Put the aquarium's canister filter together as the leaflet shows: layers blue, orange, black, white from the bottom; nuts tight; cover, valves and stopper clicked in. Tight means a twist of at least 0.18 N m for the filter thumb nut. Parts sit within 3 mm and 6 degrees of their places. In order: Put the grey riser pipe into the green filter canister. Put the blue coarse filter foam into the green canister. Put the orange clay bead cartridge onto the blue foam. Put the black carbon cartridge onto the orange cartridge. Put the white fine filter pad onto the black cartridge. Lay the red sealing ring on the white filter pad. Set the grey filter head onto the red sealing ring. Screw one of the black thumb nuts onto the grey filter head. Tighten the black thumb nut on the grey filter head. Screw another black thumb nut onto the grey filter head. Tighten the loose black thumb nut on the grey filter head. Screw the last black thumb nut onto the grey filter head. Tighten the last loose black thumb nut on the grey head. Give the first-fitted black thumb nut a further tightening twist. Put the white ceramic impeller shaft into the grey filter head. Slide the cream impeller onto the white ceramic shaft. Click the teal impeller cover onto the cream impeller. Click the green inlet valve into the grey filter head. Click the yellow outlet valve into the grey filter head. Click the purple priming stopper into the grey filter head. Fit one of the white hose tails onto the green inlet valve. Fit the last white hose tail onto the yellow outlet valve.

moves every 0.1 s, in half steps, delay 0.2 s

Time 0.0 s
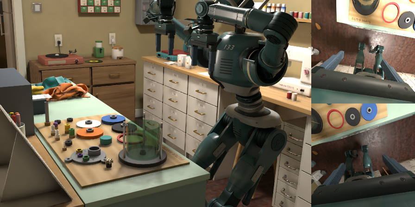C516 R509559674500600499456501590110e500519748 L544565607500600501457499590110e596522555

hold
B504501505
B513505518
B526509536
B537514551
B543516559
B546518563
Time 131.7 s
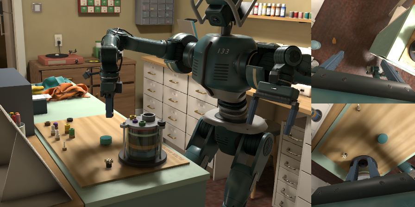C516 R461601574500600501495499600026e458544649 L582592513476594476431500572110e662565546

R534496460500456498500
R518506477500476500500
R507508491500490500500
R502502498
hold
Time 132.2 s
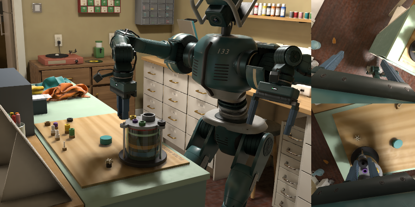C516 R473599560500600500447500585026e467544635 L582592513476594476431500572110e662565546

hold
R502502502498500500500
R505502503496500499500
R503506504
R500512502
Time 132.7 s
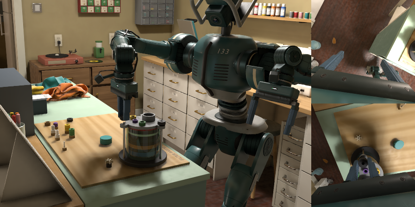C516 R474599560500600499446501584026e466544636 L582592513476594476431500572110e662565546

R500514500
R500512500500508500500
R500508500500548500500
R500502500500594500500
R500502500500614500500
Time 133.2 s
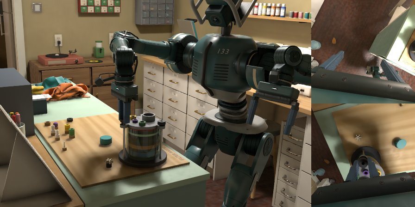C516 R474602561500600498460502592026e466546636 L582592513476594476431500572110e662565546

R500502498500616500500
R500502498500616500500e506486499
R500502498498618500500
R500502498500618500500
R500502498500616500500
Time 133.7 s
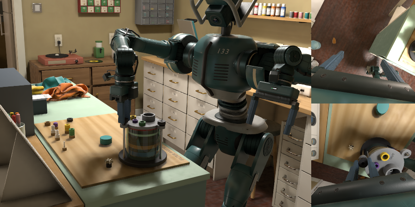C516 R474602560500600499555501584026e467543636 L582592513476594476431500572110e662565546

R500502498498616500500e508482497
R500502498498616500500
R500502498500618500500
R500502500500616500500
R500502500498616500500
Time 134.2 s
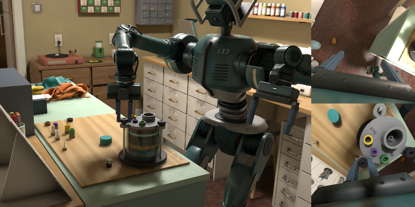C516 R474602560499600499599501488026e469539635 L582592513476594476431500572110e662565546

R500502500500614500500
R500502500500616500500e513480494
R500502500500618500500
R500502500500618500500
R500502500500616500500
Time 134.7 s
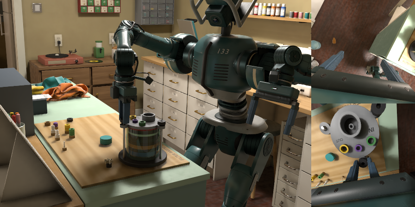C516 R474602560500600500533500406026e471535634 L582592513476594476431500572110e662565546

R500502500500616500500
R500502500500616500500
R500502500500604500500
R500502500500590500500
R500502500500556500500
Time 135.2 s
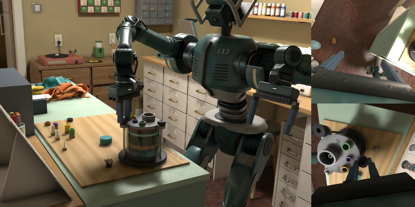C516 R474602560501600500431500427026e474531633 L582592513476594476431500572110e662565546

hold
hold
hold
R500502500500498500511
hold
hold
